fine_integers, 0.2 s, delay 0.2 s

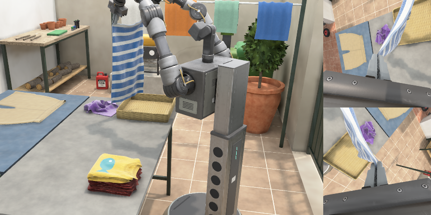R 591 -84 623, 47 15 -87, 88 -8 46, 3. L 590 176 639, 47 -16 -87, -88 -9 -46, 3. Base. Camera -928 1603 923, 59 -72 -37, -77 -63 1
59144,-8424,62283,20517,19636,6769,287,59021,17644,63894,-20560,19591,-6829,306,0,0,0

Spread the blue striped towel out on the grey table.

59133,-8434,62306,20497,19651,6778,0,59002,17674,63917,-20558,19581,-6821,593,1173,127,2224
